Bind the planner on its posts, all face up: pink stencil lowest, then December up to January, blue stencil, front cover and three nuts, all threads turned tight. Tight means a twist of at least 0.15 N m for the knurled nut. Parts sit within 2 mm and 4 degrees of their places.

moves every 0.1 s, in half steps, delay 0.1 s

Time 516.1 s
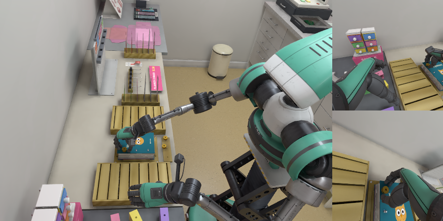C541 R475740454500600501402500518032t515523624i523570625m506571625r490540561l478540555e565699507 L505707383492583555599500515096t515512623i521394624m504394625r487393622l472396602e605711342

R499498504499394497500r500500502
R499498504498398499500r500500502
R497498503498400499500r500500503l500500502e484466515
R497496503498402499500t500502500i500499500e470460495
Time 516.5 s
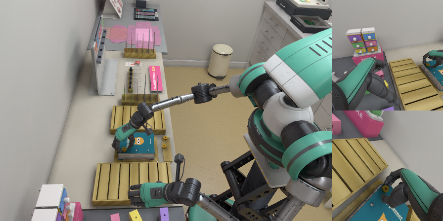C541 R475740455501600501417501444031t515524624i523570625m506570625r490540564l479539558e564693515 L505707383491583555599500515096t515512623i521394624m504394625r487393622l472396602e605711342

R494496504498404499500t500499500i501500500
R496496500498412499500t500504500i500496500m500496500
R497498497496428500500i500496500
R496498499498442499500i500495500m500496500
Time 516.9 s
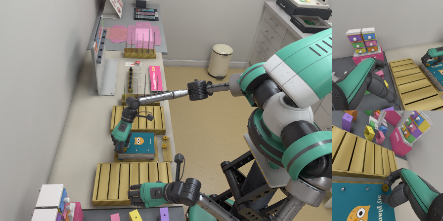C541 R474740455500600501471501404028t515526624i524568625m506568625r490540566l479539559e556686505 L505707383491583555599500515096t515512623i521394624m504394625r487393622l472396602e605711342

R497498501500446500500t500504500i500501500m500496500
R500498500500466500500i500501500m500496500
R502500501500494500500t500503500m500496500
R501500503502526501500t500503500m500496500
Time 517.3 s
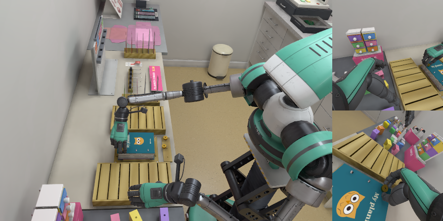C541 R474740454500600500501500400020t515530624i524568625m506563625r490540566l479539559e551680495 L505707383492583555599500515096t515512623i521394624m504394625r487393622l472396602e605711342

R501500503502556501500t500503500m500496500
R504500501500570500500t500504500m500498500
R506500500500578500500t500503499i500497499
R504502500499586502500t501508498i499494499m500496498r500500498l500501498
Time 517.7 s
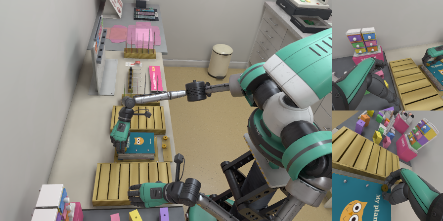C541 R474740455500600501460501408017t515532624i524568626m506561626r490540566l479539559e560689510 L505707383492583555599500515096t515512623i521394624m504394625r487393622l472396602e605711342

R503500497499592502500t502514495i499491498m500492496r500500497l501500497
R503500497499592502500t502515495l501501497
R501500496499594502500t503516495i499492498m499492497r500500497l501501497
R502500494499600502500r500500497
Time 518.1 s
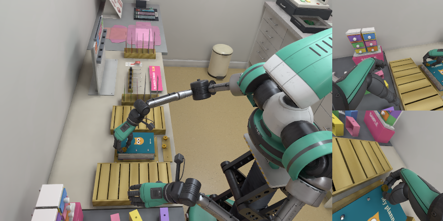C541 R475740455500600501411501453014t514534624i524565625m506560625r490540563l479539556e565693516 L505707383492583555599500515096t515512623i521394624m504394625r487393622l472396602e605711342

R500500494499604502500l500500498
R498498495500606500500r500500497l500500498
R498498495502606501500
R496498494502608501500t505516494i499494498r500501497l500501498
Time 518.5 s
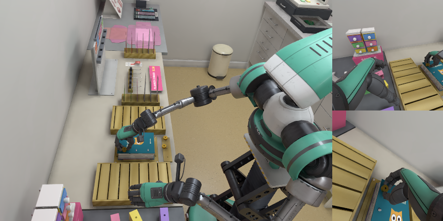C541 R475740455501600499404501529014t513533624i524564625m505559624r490540560l479540554e563698503 L505707383491583555599500515096t515512623i521394624m504394625r487393622l472396602e605711342

R495498496502608501500
R495498496502604501500e466464387
R493498495504596501500t506518495i499496499m501495498r500501499l500501499
R494496498504560501500
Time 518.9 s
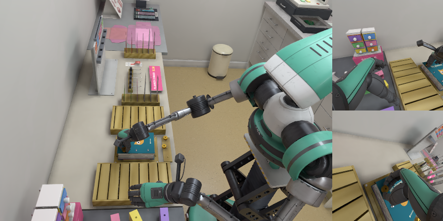C541 R476740454501600499452501588014t512532624i524563625m505558624r490541558l478541552e556692479 L505706383491583555599500515096t515512623i521394624m504394625r487393622l472396602e605711342

hold
R494498500t508517495i499495499m500493497r500501499
hold
R497500501500500500500
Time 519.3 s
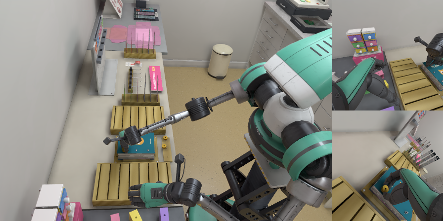C541 R476740454501600500468500595014t512533624i523564625m506560625r490542557l478542551e556690476 L505707383491583555599500515096t515512623i521394624m504394625r487393622l472396602e605711342

hold
hold
R496500500
Rt506515495m499495497r499501499
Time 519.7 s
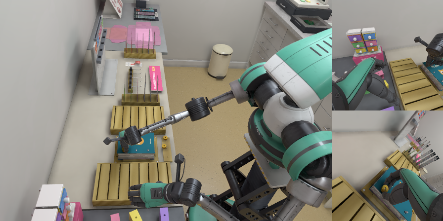C541 R476740454501600500469500595014t514532624i523564625m506559625r490542556l478542551e556690476 L505707383491583555599500515096t515512623i521394624m504394625r487393622l472396602e605711342

R494500500500496500500t502506498i500498499m500498499r500501500
R492498499500492500500t500499500i500501500m500501500r500499500
R494498500500486500500t500499500m501501500r500499500
R494498500500482500500t501499500i500502500m500502500
